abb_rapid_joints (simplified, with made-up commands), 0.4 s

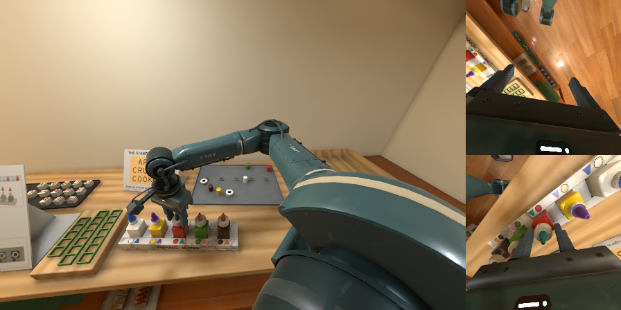R joints 87 47 -92 112 -94 87 -43, 419 -178 101, 0 0 -100, 95 31 0, 43. L joints 115 48 -86 126 -63 98 -99, 316 156 280, 0 0 -100, 0 100 0, 110. Torso joints 386. Base. Head -48 31. Camera 89 -67 517, 57 -63 -52, -74 -67 0
T_ROB_R: MoveAbsJ [86.6,46.8,-91.9,112.1,-93.8,86.9,-42.5], v10, fine, tool0;
T_ROB_R: g_MoveTo 43.4;
T_ROB_L: MoveAbsJ [115.2,47.8,-86.0,126.0,-62.8,97.9,-99.2], v10, fine, tool0;
T_ROB_L: g_MoveTo 110.0;
Set_torso [386.3];
Set_base [0.0,0.0,0.0];
Set_head [-47.9,31.5];

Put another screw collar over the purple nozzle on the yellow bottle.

T_ROB_R: MoveAbsJ [90.2,47.9,-89.0,112.7,-89.4,91.1,-42.7], v100, fine, tool0;
T_ROB_R: g_MoveTo 45.7;
T_ROB_L: MoveAbsJ [115.2,47.7,-86.0,126.0,-62.8,97.9,-99.1], v10, fine, tool0;
